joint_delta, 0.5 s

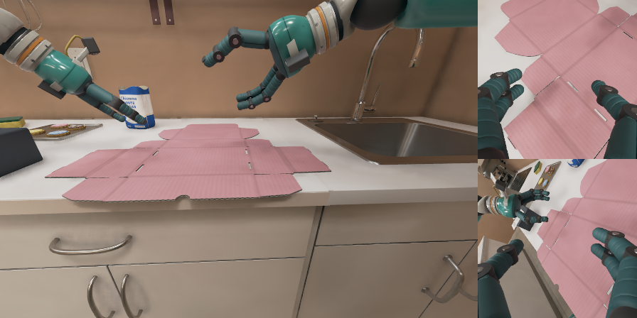R joints 75 55 -57 96 -70 36 -74, 556 -4 1071, 29 85 -44, 56 -53 -64, 90, tips 0 -54 146, 12 53 147, -12 53 147. L joints 74 72 -64 90 -78 42 -106, 615 226 1002, 50 -50 -70, -70 -71 0, 90, tips 0 54 146, 12 -53 147, -12 -53 147. Torso joints 481. Base. Head -3 24. Camera 201 -4 1071, 91 -4 -40, -5 -100 0

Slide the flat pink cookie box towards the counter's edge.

R499493504477298591449501t500500500i500500500m500500500 L501502501502500500501501t500500500i500500500m500500500
